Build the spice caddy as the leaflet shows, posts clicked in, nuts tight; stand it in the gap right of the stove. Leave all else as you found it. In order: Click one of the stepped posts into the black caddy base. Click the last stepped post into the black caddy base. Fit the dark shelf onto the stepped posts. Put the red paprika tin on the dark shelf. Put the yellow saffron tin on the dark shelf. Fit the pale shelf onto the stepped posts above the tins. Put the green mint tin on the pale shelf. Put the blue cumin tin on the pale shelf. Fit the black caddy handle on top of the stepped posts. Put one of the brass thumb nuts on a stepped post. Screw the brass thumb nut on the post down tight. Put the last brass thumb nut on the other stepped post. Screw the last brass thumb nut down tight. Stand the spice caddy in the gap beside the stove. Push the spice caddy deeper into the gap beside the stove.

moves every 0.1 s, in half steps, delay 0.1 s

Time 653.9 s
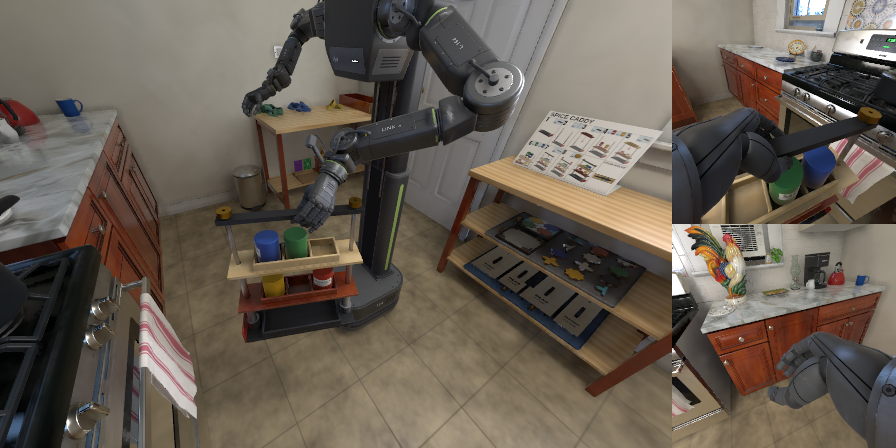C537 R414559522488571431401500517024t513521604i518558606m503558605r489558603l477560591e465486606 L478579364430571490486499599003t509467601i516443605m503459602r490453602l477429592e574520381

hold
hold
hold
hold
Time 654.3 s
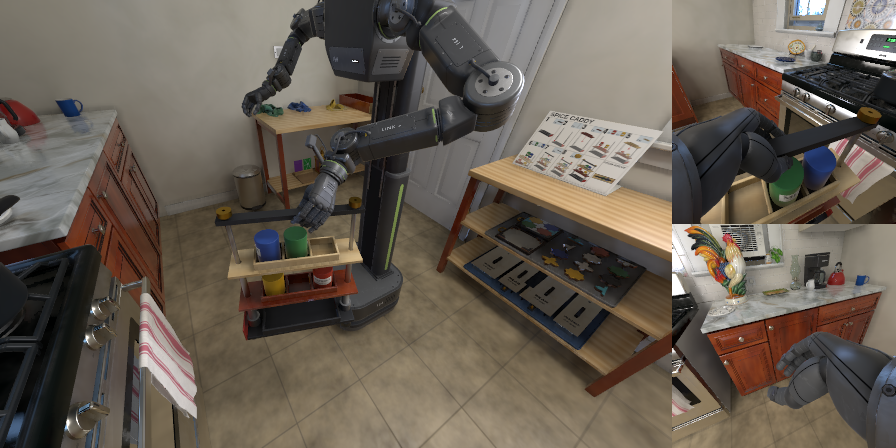C537 R414559522488571431401500517024t513521604i518558606m503558605r489558603l477560591e465486606 L478579364430571491486499599003t509467601i516443605m503459602r490453602l477429592e574520381

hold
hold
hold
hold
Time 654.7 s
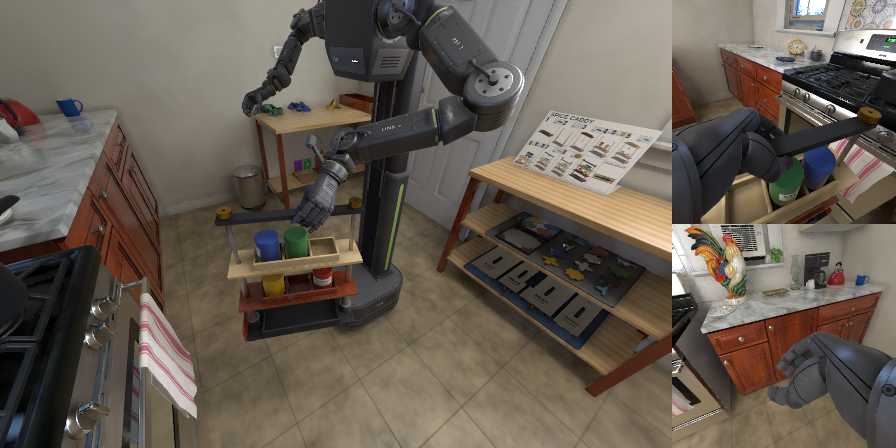C537 R414559522488571431401500517024t513521604i518558606m503558605r489558603l477560591e465486606 L478579364430571490486499599003t509467601i516443605m503459602r490453602l477429592e574520381

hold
R475496503502498500500 L513484524
R452494500504496499500 L521482541500502502500e506492501
R434494499506492499500 L527480556500506502500e512486502
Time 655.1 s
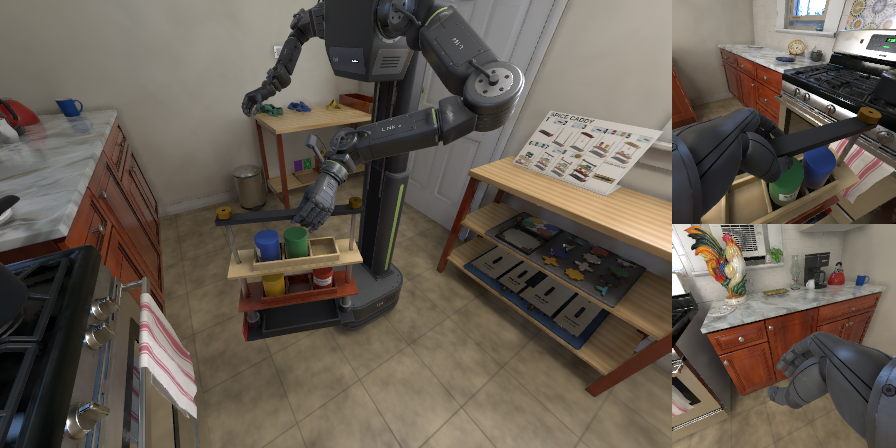C537 R413559522488571431401500517024t513521604i518558606m503558605r489558603l477560591e465486606 L478579364430571490486499599003t509467601i516443605m503459602r490453602l477429592e575520381

R430498499510490497500 L530480562498510502500e514482500
R418504497514484498500 L533482571498516502500e518478500
R406512496521478497500 L538484578499520504500e520476501
R398524495527474495500 L542488582499524504500e523466495
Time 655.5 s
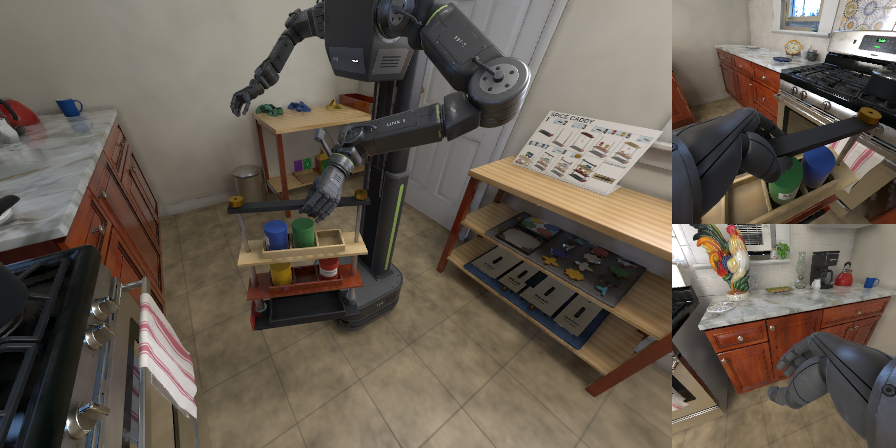C537 R401559521493575435401501511024t513521604i518558606m503558605r489558603l477560591e459486603 L482577374430571493490500600003t509467601i516443605m503459602r490453602l477429592e577518382

R396536494531470494500 L544492582500526502500
R402550495533468492500 L544498580500528502500
R410560496533466492500 L546502579500526502500
R420574497535466493500 L545508574500522502500
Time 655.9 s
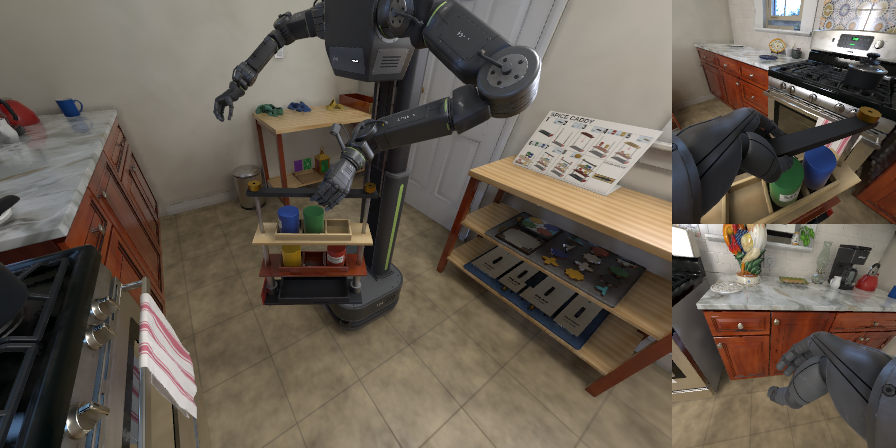C537 R384565520506585448400504495024t513521604i518558606m503558605r489558603l477560591e446489595 L489578387429571503504500600003t510467601i516443605m503459602r490453602l477429592e581514381

R429584501535466495500 L544512566500516502500
R439596504533468494500 L535512555
R449606507531470494500 L529510542500502502500
R462612509527474495500 L519504527
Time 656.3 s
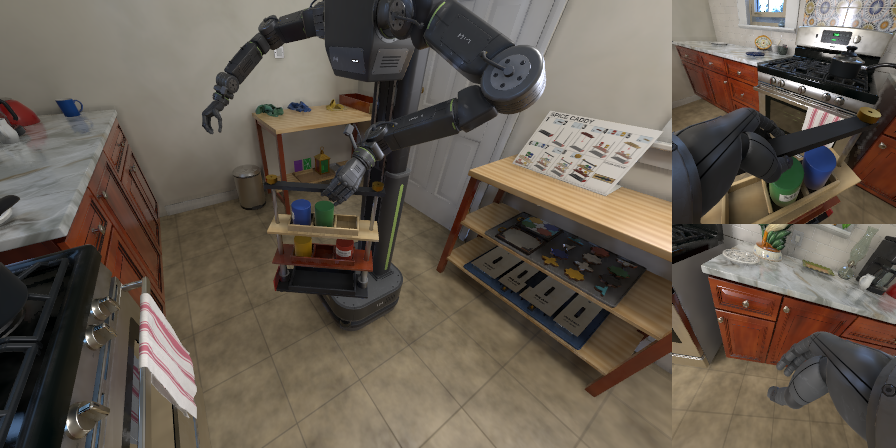C537 R372579520518593467403511477024t513521604i518558606m503558605r489558603l477560591e433494581 L495581398430571511515499599003t509467601i516443605m503459602r490453602l477429592e584514383

R478614511521478497500
R496616516516484498500
R510614519510490497500
R521608521
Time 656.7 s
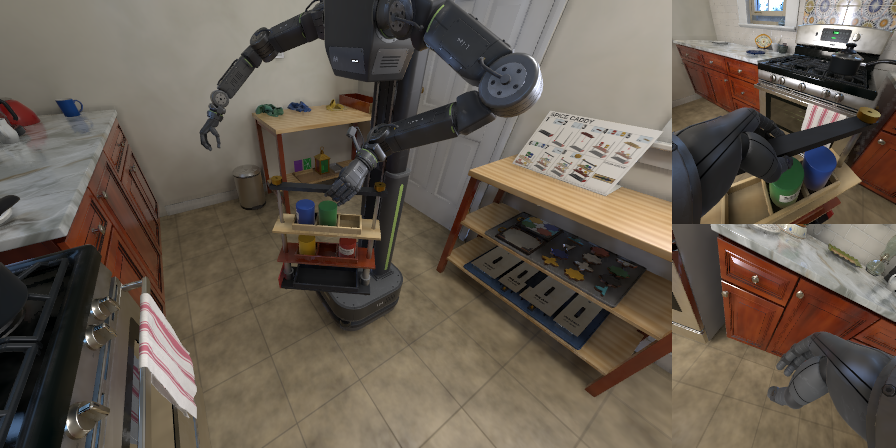C537 R367598521525595483408518466024t513521604i518558606m503558605r489558603l477560591e428505568 L497583401430571510514499599003t510467601i516443605m503459602r490453602l477429592e585516385

R531598522500500500500
R538586521496504501500
R542572522492508501500
R550566521490510503500
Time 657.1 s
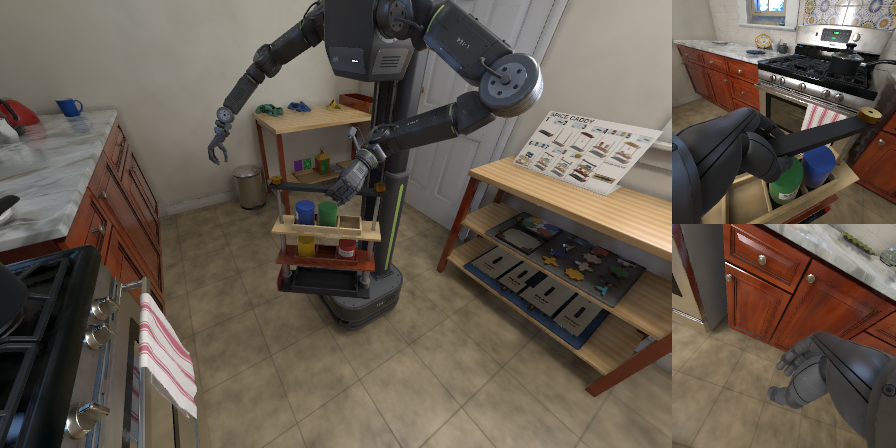C537 R370614524526595484408519465024t513521604i518558606m503558605r489558603l477560591e431518562 L497583401430571510514499599003t509467601i516443605m503459602r490453602l477429592e585516385

R557562524485512504500
R575562526481516504500
R593558528475522505500
R613550533469526506500
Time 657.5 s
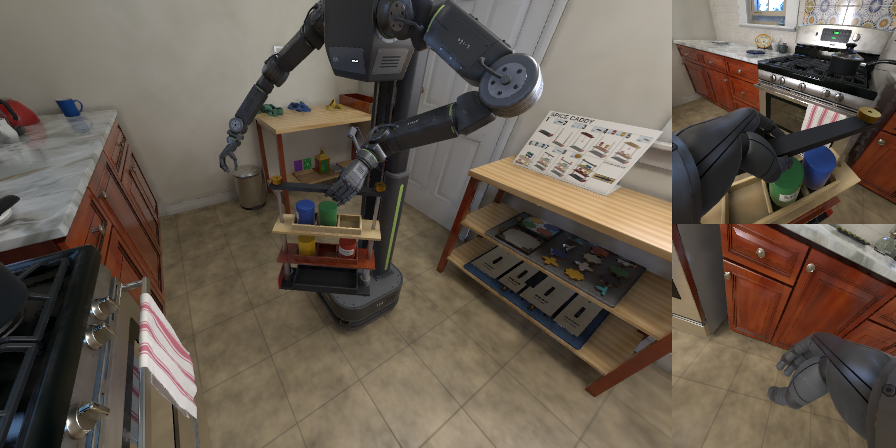C537 R379625526523594475406515469024t513521604i518558606m503558605r489558603l477560591e438527565 L497583401430571511514499599003t509467601i516443605m503459602r490453602l477429592e585516385

R627538535467530506500
R636520538465532507500
R640502539465532507500
R642486541467530508500
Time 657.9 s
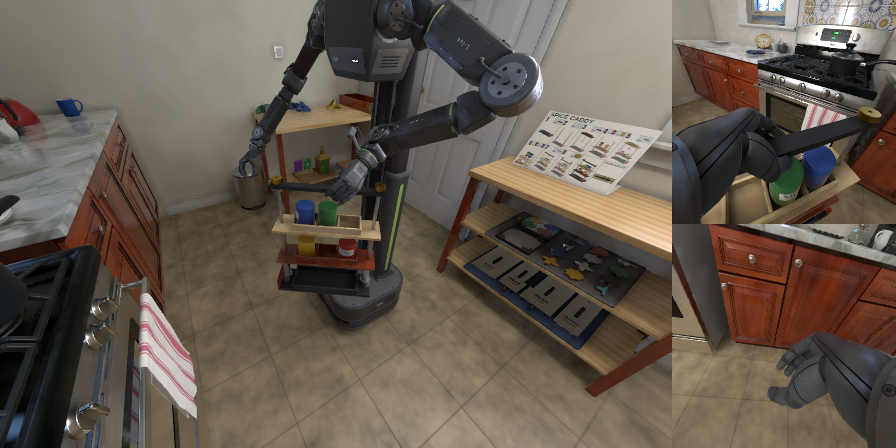C537 R399633530516588456402508482024t513521604i518558606m503558605r489558603l477560591e458537577 L497583401430571511514499599003t509467601i516443605m503459602r490453602l477429592e585516385

R640474541471528508500
R638464538473526507500
R639456534475522507500
R635448530479518505500e671476502
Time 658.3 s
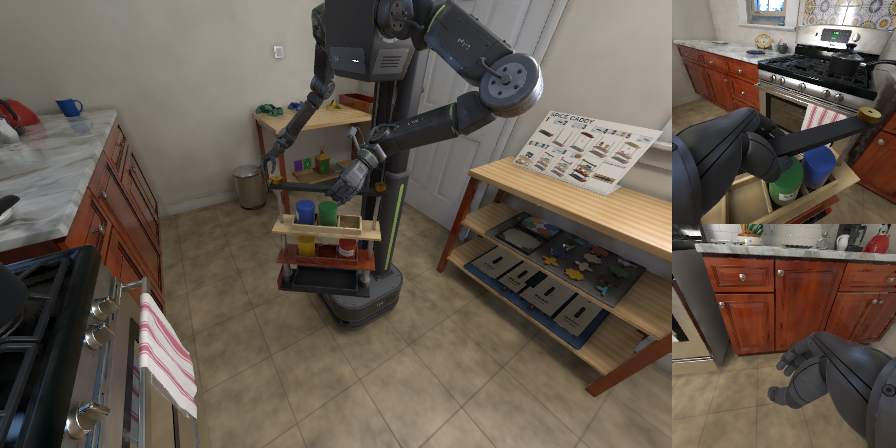C537 R422630535504580440400503497024t513521604i518558606m503558605r489558603l477560591e490542585 L497583401430571510514499599003t509467601i516443605m503459602r490453602l477429592e585516385

R634444524483514504500e658462499
R625440518485510504500e640454492
R611442515e625454484
R587452512492504501500e597460483
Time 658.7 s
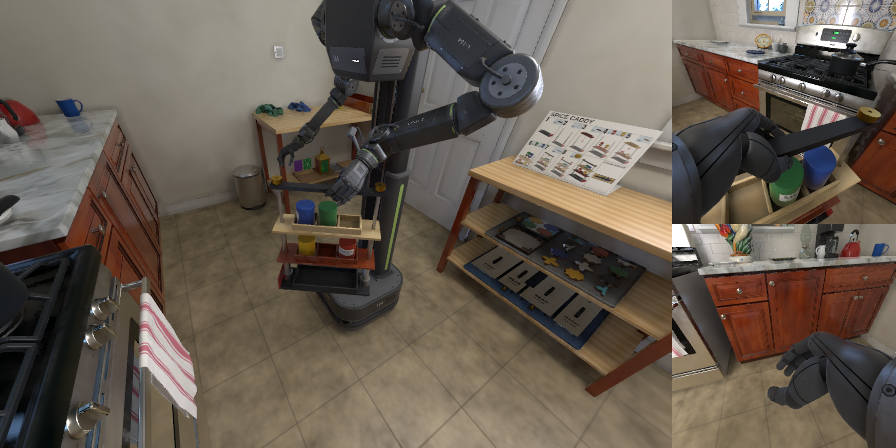C537 R443621539496574433400500507024t513521604i518558606m503558605r489558603l477560591e517537586 L497583401430571511514499599003t509467601i516443605m503459602r490453602l477429592e585516385

R562466506494502501500e566470487
R536482503
R518492500
hold
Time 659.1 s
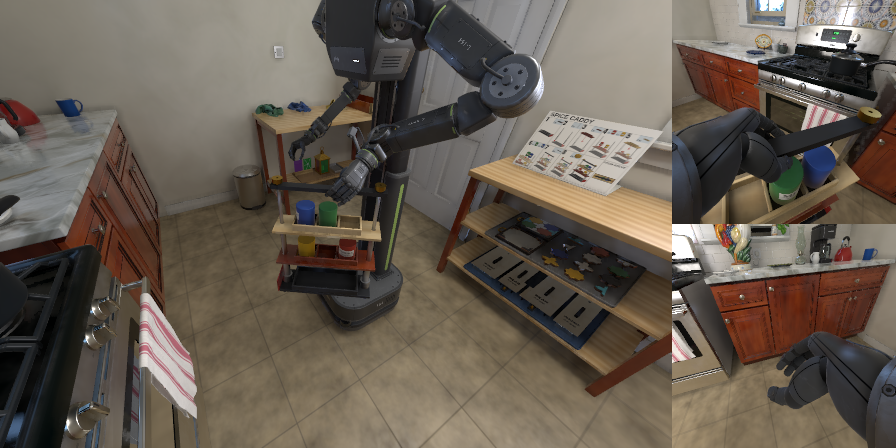C537 R455614541494572431400500509024t513521604i518558606m503558605r489558603l477560591e530531584 L497583401430571510514499599003t509467601i516443605m503459602r490453602l477429592e585516385

hold
hold
hold
hold
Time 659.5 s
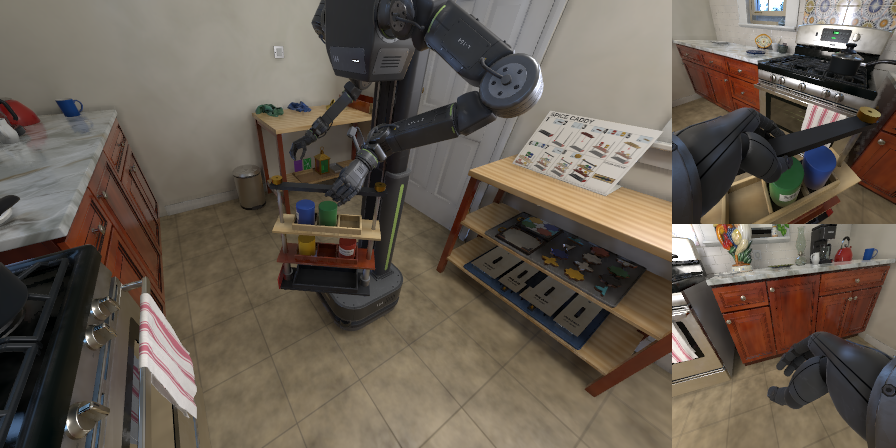C537 R456614541494571430400500508024t513521604i518558606m503558605r489558603l477560591e531531583 L497583401430571511514499599003t509467601i516443605m503459602r490453602l477429592e585516385

hold
R499500506 L501488504
L501486506
R499502506
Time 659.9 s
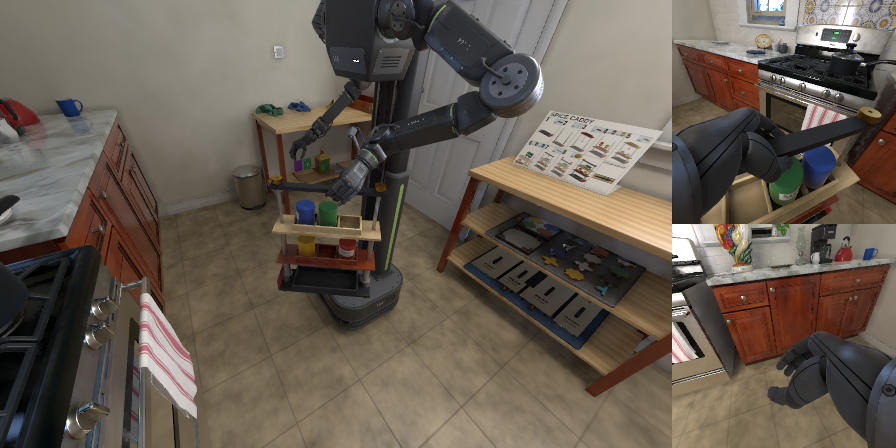C537 R456614541494571430400500508024t513521604i518558606m503558605r489558603l477560591e531531583 L497583401430571510514499599003t509467601i516443605m503459602r490453602l477429592e585516385

hold
L501488504
hold
hold
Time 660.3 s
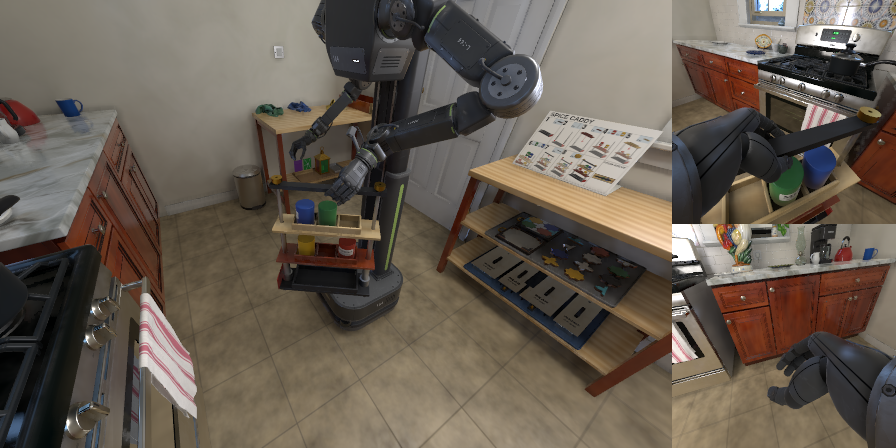C537 R455614541494571430400500508024t513521604i518558606m503558605r489558603l477560591e531531583 L497583401430571510514499599003t509467601i516443605m503459602r490453602l477429592e585517385

hold
hold
hold
hold
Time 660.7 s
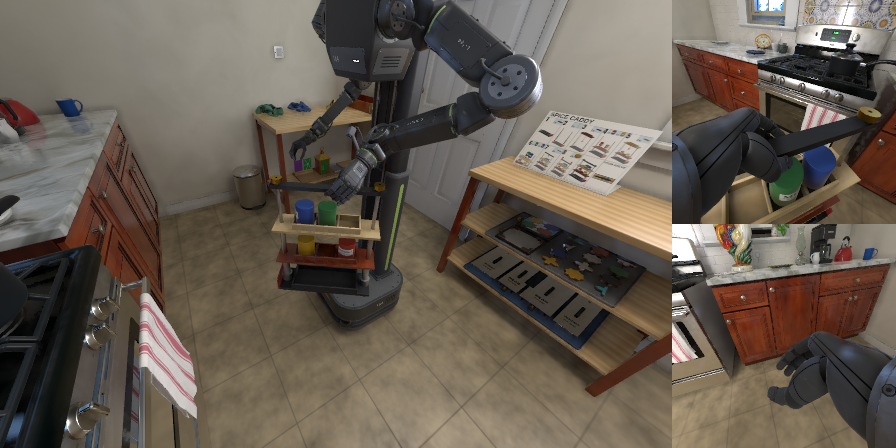C537 R456614541494571430400500508024t513521604i518558606m503558605r489558603l477560591e531531583 L496583401430571511514499599003t509467601i516444605m503459602r490453602l477429592e585517385

hold
hold
hold
hold
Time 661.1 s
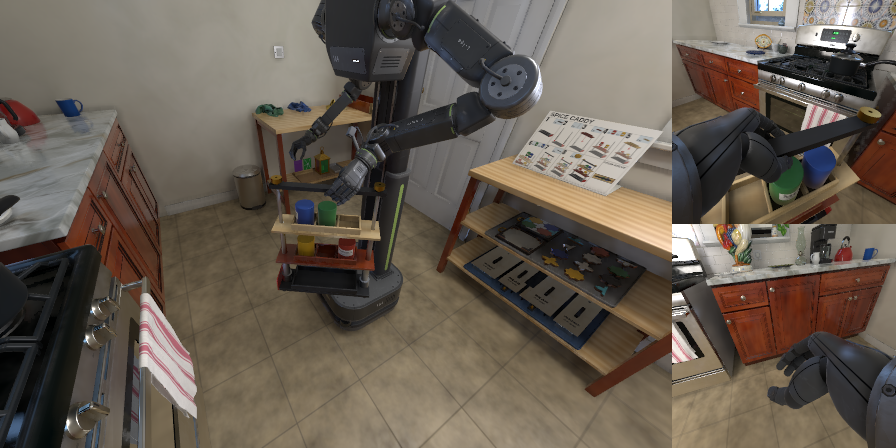C537 R456614541494571430400500508024t513521604i518558606m503558605r489558603l477560591e531531583 L496583401430571510514499599003t509467601i516444605m503459602r490453602l477429592e585517385

hold
hold
hold
B503497502
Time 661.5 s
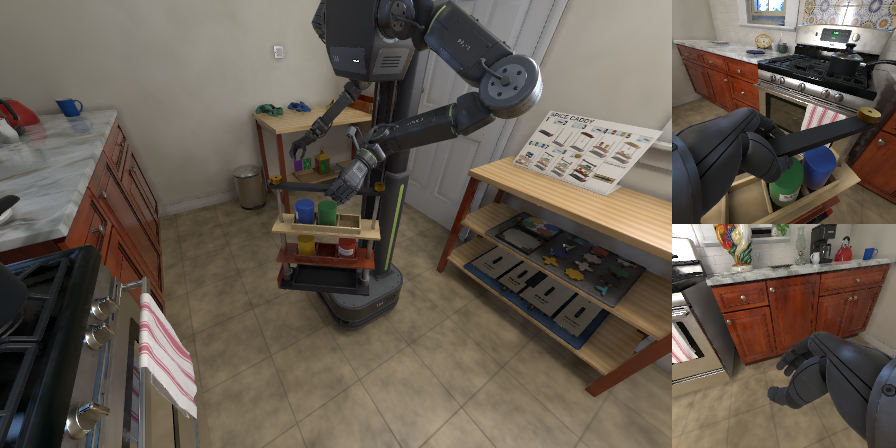C537 R456614541494571430400500508024t513521604i518558606m503558605r489558603l477560591e531531583 L496583401430571511514499599003t509467601i516443605m503459602r490453602l477429592e585517385

B512488506
R497500504 B522478512
B526473514
B523476512
